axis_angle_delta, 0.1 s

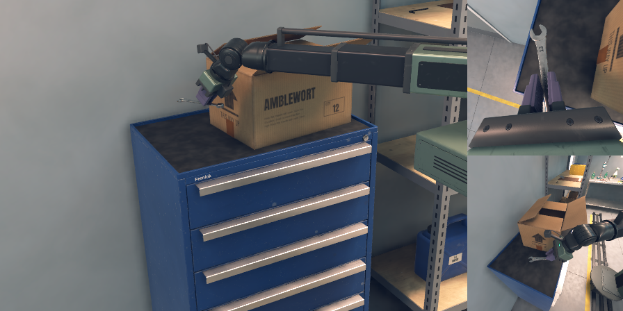R 714 478 190, 59 26 -76, 40 -92 0, 12. Camera -801 1096 730, 83 -38 -40, -44 -90 -5

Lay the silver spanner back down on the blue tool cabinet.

position: -0.1 0.0 -2.6; rotation: 0.38 -0.93 -0.01 1.1; gripper: 0.1
